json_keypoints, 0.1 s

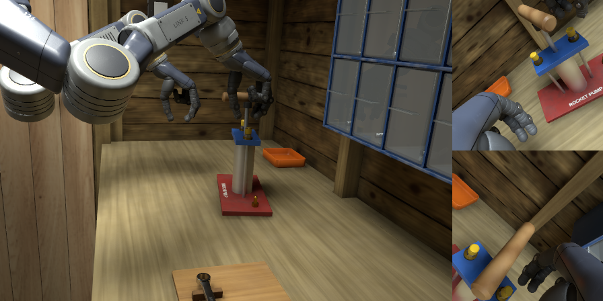R 621 31 217, 0 0 -100, 98 22 0, 26, tips 15 27 124, 24 67 125, 6 67 125, -10 40 66, -22 39 60. L 484 193 174, 0 0 -100, -100 -5 0, 26, tips 15 -26 124, 24 -67 125, 6 -67 125, -10 -40 66, -21 -39 60. Base. Camera 429 -817 377, 17 95 -27, 99 -16 5
{"right": {"points": [621.0, 31.0, 337.3, 599.1, 26.0, 217.3, 643.5, 36.1, 217.4], "thumb": [15.2, 26.6, 124.2], "index": [23.9, 67.3, 125.4], "middle": [6.2, 67.0, 124.8], "ring": [-10.0, 40.0, 66.4], "little": [-21.6, 38.6, 60.0]}, "left": {"points": [484.2, 192.8, 294.2, 461.0, 191.8, 174.2, 507.0, 194.1, 174.1], "thumb": [14.7, -26.4, 124.2], "index": [23.9, -67.5, 125.1], "middle": [6.1, -67.4, 125.1], "ring": [-9.8, -40.4, 66.0], "little": [-21.5, -39.3, 59.8]}, "base": [0.0, 0.0, 0.000]}

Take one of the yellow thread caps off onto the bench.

{"right": {"points": [628.2, 40.2, 322.6, 606.3, 35.2, 202.6, 650.7, 45.2, 202.7], "thumb": [15.5, 26.4, 124.9], "index": [23.4, 67.7, 125.3], "middle": [6.2, 67.1, 124.8], "ring": [-10.1, 39.5, 65.9], "little": [-21.4, 38.6, 60.0]}, "left": {"points": [484.0, 192.6, 294.3, 460.5, 191.7, 174.3, 507.1, 194.0, 174.2], "thumb": [14.8, -25.9, 124.4], "index": [23.9, -67.7, 125.1], "middle": [5.9, -67.1, 124.8], "ring": [-9.8, -40.1, 65.7], "little": [-21.3, -39.3, 59.8]}}
